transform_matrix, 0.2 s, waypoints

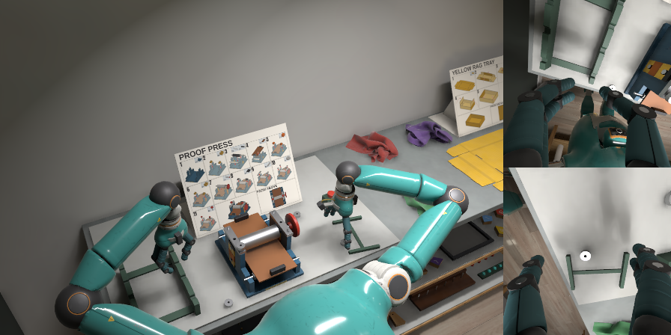R 344 -354 92, 1 0 -100, 95 -31 1, 126, tips 0 -75 146, 12 74 147, -12 74 147. L 411 182 213, -1 0 -100, 14 -99 0, 36, tips 0 27 146, 12 -26 147, -12 -26 147. Base. Camera -372 443 1177, 65 -42 -63, -54 -84 0
right matrix: 0.311 0.950 0.009 0.344 0.950 -0.311 0.001 -0.354 0.004 0.009 -1.000 0.092; gripper: 0.126; thumb: 0.000 -0.075 0.146; index: 0.012 0.074 0.147; middle: -0.012 0.074 0.147
left matrix: 0.990 0.144 -0.009 0.411 0.144 -0.990 0.002 0.182 -0.009 -0.003 -1.000 0.213; gripper: 0.036; thumb: 0.000 0.027 0.146; index: 0.012 -0.026 0.147; middle: -0.012 -0.026 0.147
base: 0.000 0.000 0.000

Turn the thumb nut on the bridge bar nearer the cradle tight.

right matrix: 0.377 0.926 0.009 0.341 0.926 -0.377 0.000 -0.357 0.004 0.009 -1.000 0.089; gripper: 0.121; thumb: 0.000 -0.066 0.146; index: 0.012 0.066 0.147; middle: -0.012 0.066 0.147
left matrix: 0.973 0.230 -0.009 0.411 0.230 -0.973 0.001 0.175 -0.009 -0.003 -1.000 0.212; thumb: 0.000 0.026 0.146
base: 0.000 0.000 0.001
